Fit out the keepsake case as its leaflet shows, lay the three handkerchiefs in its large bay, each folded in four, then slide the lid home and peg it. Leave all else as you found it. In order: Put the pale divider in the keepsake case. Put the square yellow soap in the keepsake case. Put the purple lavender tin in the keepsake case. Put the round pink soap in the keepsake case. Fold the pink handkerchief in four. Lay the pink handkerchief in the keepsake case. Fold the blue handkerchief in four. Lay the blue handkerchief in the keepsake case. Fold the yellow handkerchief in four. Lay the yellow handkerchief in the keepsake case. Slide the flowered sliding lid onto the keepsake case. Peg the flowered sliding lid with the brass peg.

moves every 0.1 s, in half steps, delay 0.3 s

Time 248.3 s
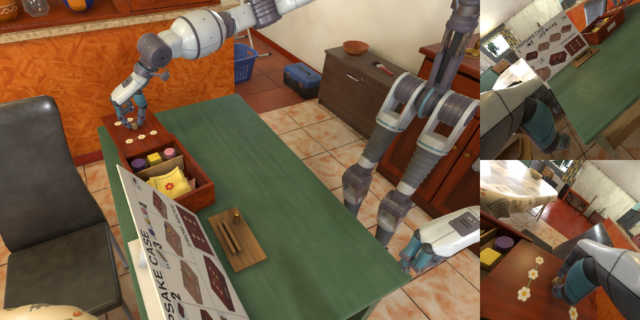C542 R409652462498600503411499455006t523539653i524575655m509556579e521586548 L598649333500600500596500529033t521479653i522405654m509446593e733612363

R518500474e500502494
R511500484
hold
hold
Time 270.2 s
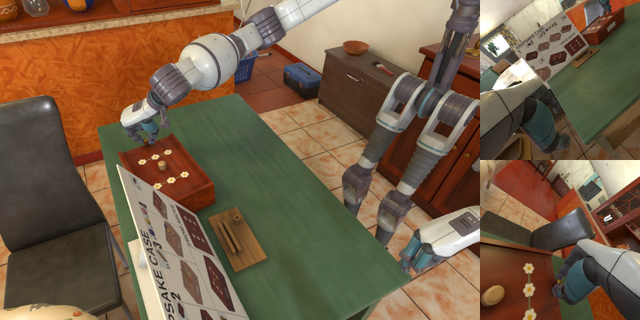C542 R426650437498596527400496507003t522541653i524571655m509556579e521592516 L598649333500600500596500529033t521479653i522405654m509446593e733612363

R500506500
hold
hold
hold
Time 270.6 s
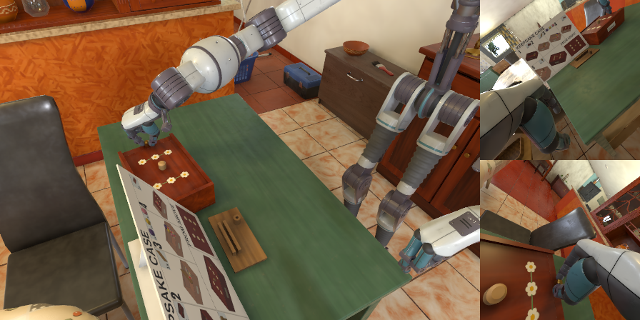C542 R426652437497596528400495507003t522541653i524571655m509556579e521593515 L598649333500600500596500529033t521479653i522405654m509446593e733612363

hold
hold
hold
hold
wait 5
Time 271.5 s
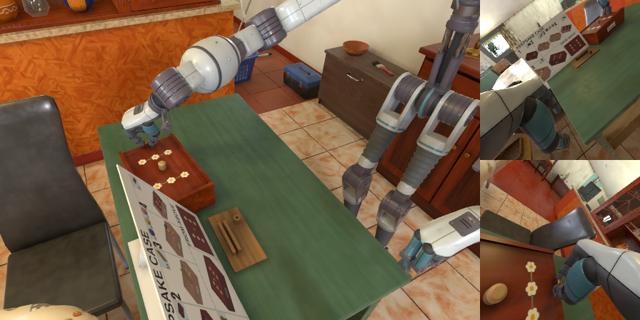C542 R426652437497596528400495507003t521541653i524571655m509556579e521593515 L598649333500600500596500529033t521479653i522405654m509446593e733612363

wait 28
R500504500
R500502500
R501500504
R500500506
R501500513
R501500517
R502500523
R503500526
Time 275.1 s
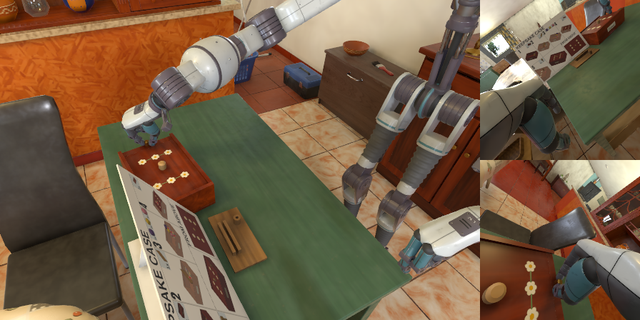C542 R426652438497596528400495507003t522541653i524571655m509556579e521593516 L598649333500600500596500529033t521479653i522405654m509446593e733612363

R502502530
R501502532e497496530
R501502534
R501502532
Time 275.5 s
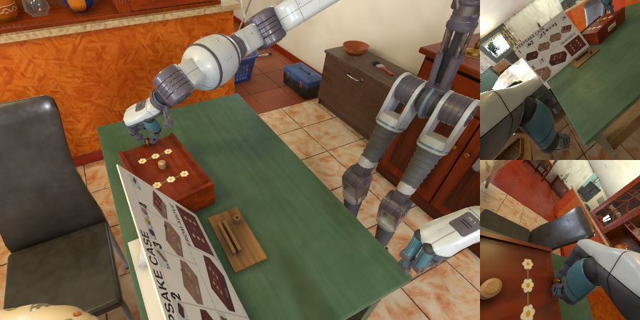C542 R426652441497596528400495507003t525541653i524571655m509556579e522593520 L598649333500600500596500529033t521479653i522405654m509446593e733612363

R501502532
R502502530
R500502527t498513496i502486495
R501502525
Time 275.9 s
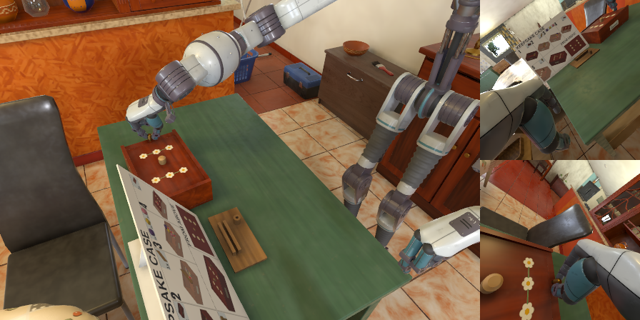C542 R426652447497596528400494507003t525541653i524571655m509556579e521593526 L598649333500600500596500529033t521479653i522405654m509446593e733612363

hold
R500502508
hold
hold
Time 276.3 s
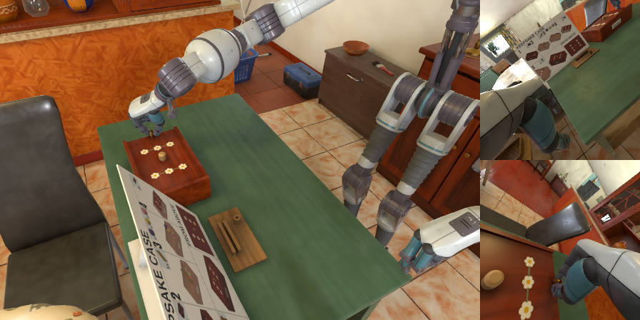C542 R427652452497596528400494507003t525541653i524571655m509556579e522593531 L598649333500600500596500529033t521479653i522405654m509446593e733612363

hold
hold
hold
hold
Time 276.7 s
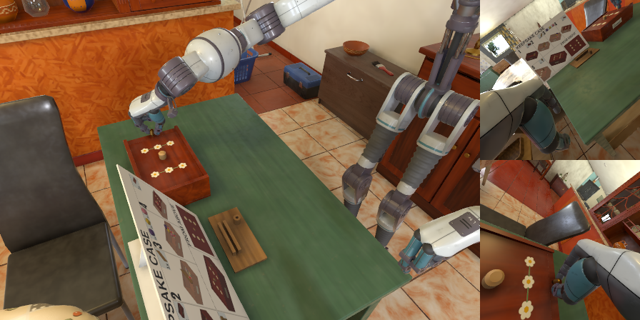C542 R427652453497596528400495507003t525541653i524571655m509556579e522593531 L598649333500600500596500529033t521479653i522405654m509446593e733612363

hold
Rt497513496i502485495
R500502500
R499502498
R500502494
R499502489
R499502487
R501502490
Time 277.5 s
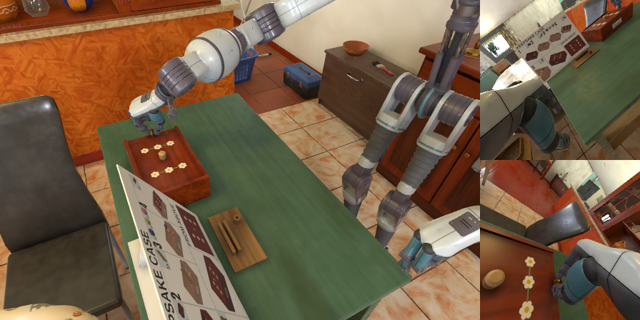C542 R427652452497596528400495507003t523541653i524571655m509556579e522593531 L598649333500600500596500529033t521479653i522405654m509446593e733612363

R502502492
hold
R501502496
Rt503513497
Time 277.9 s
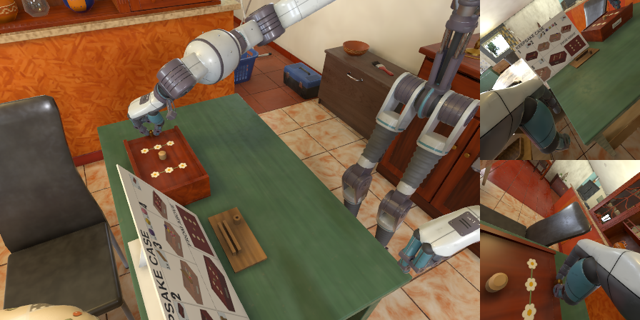C542 R426652451497596528400495507002t520541653i524571655m509556579e522593529 L598649333500600500596500529033t521479653i522405654m509446593e733612363

hold
hold
hold
hold
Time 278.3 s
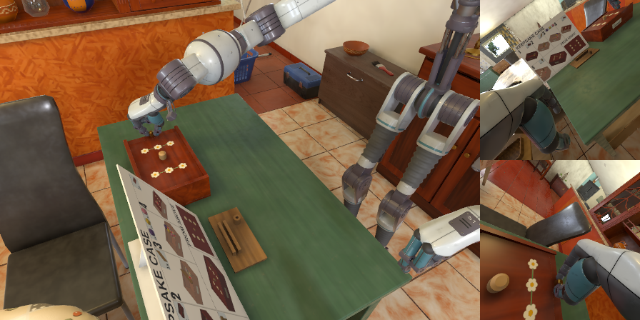C542 R426652450497596528400494507002t519541653i524571655m509556579e522593528 L598649333500600500596500529033t521479653i522405654m509446593e733612363

hold
Rt505513496
hold
Rt504511497i502487496
Rt501505499i501495498
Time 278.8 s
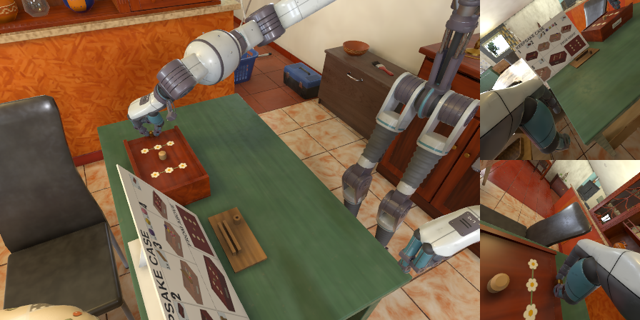C542 R426652450497596528400495507002t519541653i524572655m509556579e522593528 L598649333500600500596500529033t521479653i522405654m509446593e733612363

Rt499500500i500500499
Rt500499500i500501500
Rt500499500
Rt501499500i500501500
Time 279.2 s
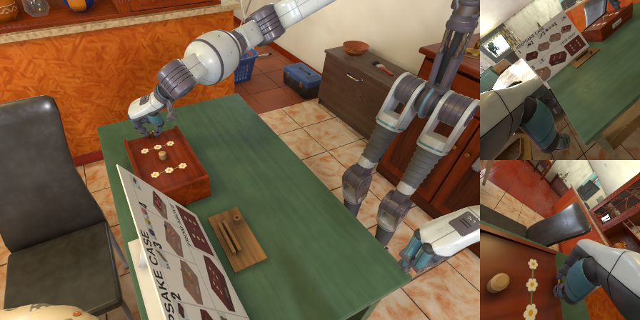C542 R426652450497596528400495507003t520541653i524573655m509556579e522593528 L598649333500600500596500529033t521479653i522405654m509446593e733612363

Rt501497500i500501500
Rt501493500i499507499m500500502
Rt502489500i499511499m500498505
Rt503489500m500498509
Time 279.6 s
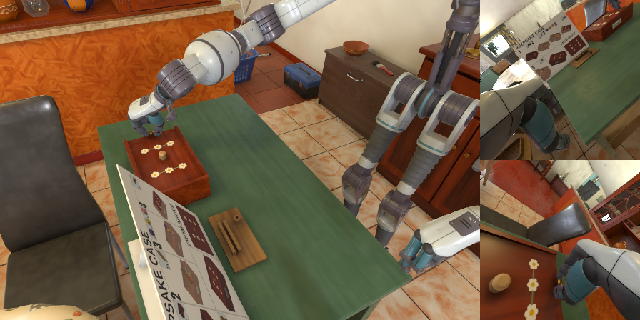C542 R427652450497596528400495507005t519540653i524574655m509556579e522593528 L598649333500600500596500529033t521479653i522405654m509446593e733612363

Rt503491500i500504500m500499505
Rt503493500m500500503
Rm500500503
Rt502497501i500499500
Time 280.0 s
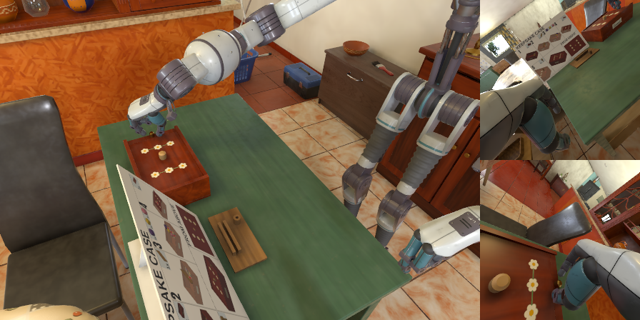C542 R427652450497596528400495507019t521530653i523585654m509554586e522593528 L598649333500600500596500529033t521479653i522405654m509446593e733612363

Rm500500503
Rt501499501m500500503
Rt501500501
Rt501501501m500500503
hold
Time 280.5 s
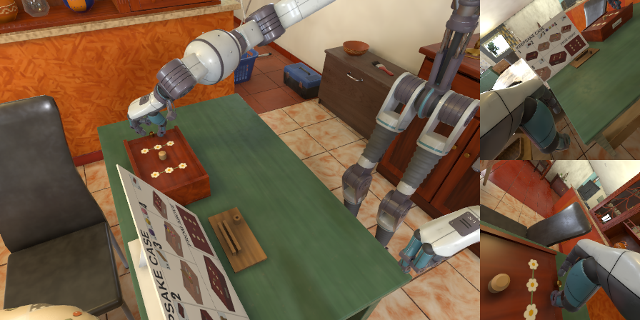C542 R427652450497596528400495507021t522527653i523584655m509554590e522593528 L598649333500600500596500529033t521479653i522405654m509446593e733612363

Rt501501501
hold
Rt501502500
hold
hold
Rt501502500
hold
Rt500503499
hold
hold
Rt501502500
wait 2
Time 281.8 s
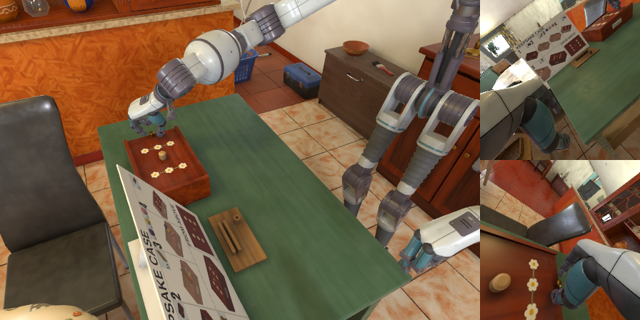C542 R427652450497596528400495507018t521530653i523584655m509554593e522593528 L598649333500600500596500529033t521479653i522405654m509446593e733612363

hold
hold
hold
hold
hold
Rt502501500
hold
hold
hold
hold
hold
hold
hold
hold
Rt502500499
hold
hold
hold
hold
Rt501501501
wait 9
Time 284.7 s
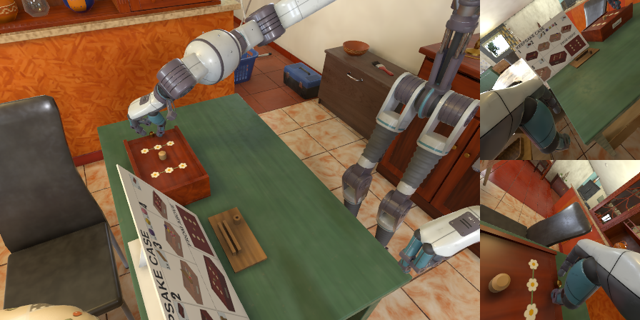C542 R427652450497596528400495507018t522531653i523584655m509554593e522593528 L598649333500600500596500529033t521479653i522405654m509446593e733612363

Rt501500500
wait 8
R500492500
R500478500t501499500
R503452505500498500500t500500501
R513436512498496499500t499501500
R544438536492490498500t499502500e500482585
R575452559489482495500
R592464579485476494500
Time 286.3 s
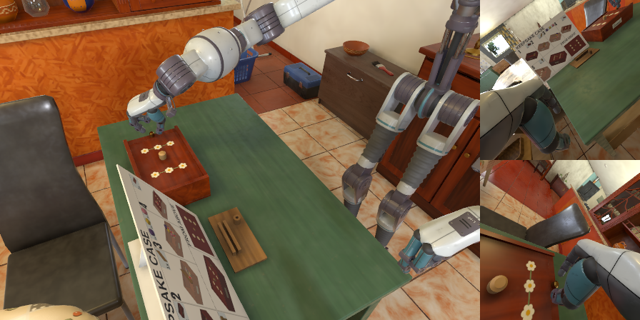C542 R427648450497596528400495506018t522530653i523584655m509554593e521592530 L598649333500600500596500529033t521479653i522405654m509446593e733612363

R597466582484474491500
R599470583484474491500e540456657
R598470578484474491500e542436651
R596470578484476491500e545418648
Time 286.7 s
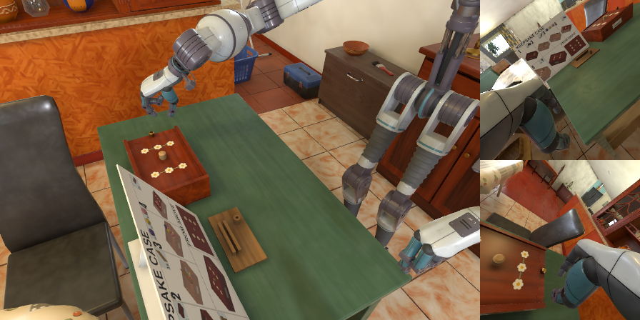C542 R439637460495598521400496496016t521532653i523584655m509554593e524589552 L598649333500600500596500529033t521479653i522405654m509446593e733612363

R594470577484476489500
R586474571486478490500
R571476558488482492500
R550484542492488493500
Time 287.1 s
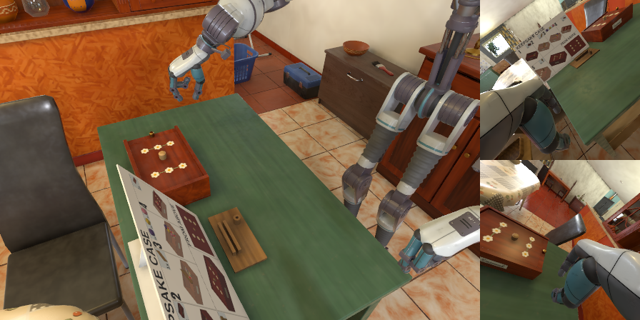C542 R458630475495599510402498478016t521532653i523584655m509554593e532578583 L598649333499600500596501529033t521479653i522405654m509446593e733612363

R532492526493492494500
R514498510
R503500503
hold
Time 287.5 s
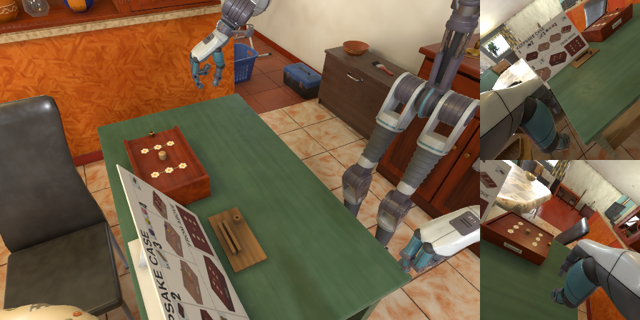C542 R472625487498600502406499466016t521532653i523584655m509554593e540558603 L598649333499600500596501529033t521479653i522405654m509446593e733612363

hold
hold
hold
hold
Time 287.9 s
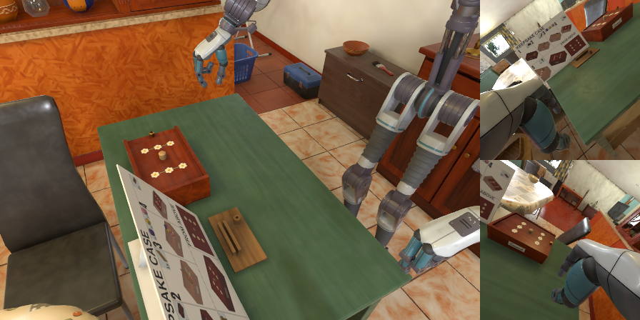C542 R474625488500600500407500464016t521532653i523584655m509554593e541554605 L598649333500600500596500529033t521479653i522405654m509446593e733612363

hold
hold
hold
hold
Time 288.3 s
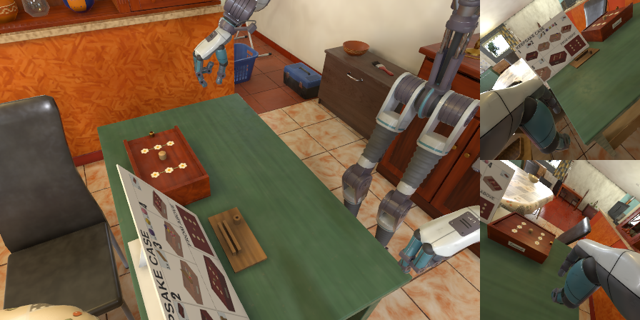C542 R474625488500600500407500464016t521532653i523584655m509554593e541554605 L598649333500600500596500529033t521479653i522405654m509446593e733612363

hold
hold
hold
hold
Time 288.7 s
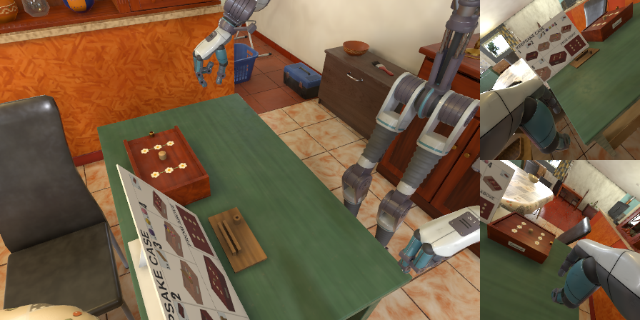C542 R474625488500600500407500464016t521532653i523584655m509554593e541554605 L598649333500600500596500529033t521479653i522405654m509446593e733612363

done
